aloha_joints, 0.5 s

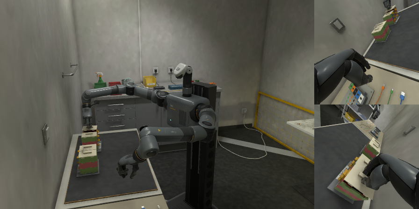R joints 76 85 -79 64 139 -77 -78, 584 -483 997, 3 0 -100, 40 92 1, 8, tips 18 35 123, 25 59 124, 6 58 124, -14 43 56. L joints 72 61 -53 59 117 -73 -50, 703 303 1030, 3 -11 -99, -50 86 -11, 18, tips 17 -29 123, 25 -64 125, 6 -64 125, -13 -40 67. Torso joints 620. Base. Camera 1179 1187 1681, -57 -77 -29, -80 59 -1
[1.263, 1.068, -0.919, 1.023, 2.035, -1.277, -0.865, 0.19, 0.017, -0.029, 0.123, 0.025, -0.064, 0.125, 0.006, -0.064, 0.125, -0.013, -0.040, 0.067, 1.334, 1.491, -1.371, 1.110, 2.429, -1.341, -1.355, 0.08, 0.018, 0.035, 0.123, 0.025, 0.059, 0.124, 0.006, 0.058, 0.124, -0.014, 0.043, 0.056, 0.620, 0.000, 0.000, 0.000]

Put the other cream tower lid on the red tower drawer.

[1.262, 1.072, -0.919, 1.029, 2.035, -1.276, -0.863, 0.19, 0.017, -0.029, 0.123, 0.025, -0.064, 0.125, 0.006, -0.065, 0.124, -0.013, -0.040, 0.067, 1.328, 1.559, -1.382, 1.218, 2.417, -1.222, -1.206, 0.00, 0.022, 0.064, 0.109, 0.024, 0.042, 0.117, 0.006, 0.044, 0.117, -0.013, 0.043, 0.056, 0.620, 0.000, 0.000, 0.000]
